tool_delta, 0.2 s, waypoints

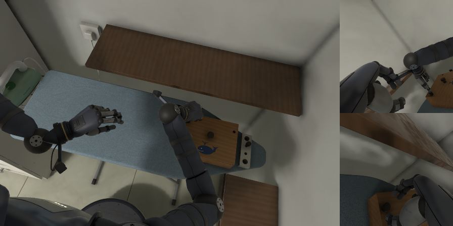R 136 840 429, 11 99 4, 79 -11 60, 38, tips 15 20 124, 24 73 125, 6 73 125, -10 40 66, -21 39 60. L -133 685 318, 66 67 34, -59 74 -31, 24, tips 15 -27 124, 23 -67 125, 7 -66 125, -10 -40 66, -21 -39 60. Base. Camera 1833, 6 88 47, 100 -7 0

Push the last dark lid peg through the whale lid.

R477513493502501502499t500500500i500500500m500501500r500500500l500500500 L500500500500500500499t500500500i500500500m500500500r500500500l500500500 B500500500
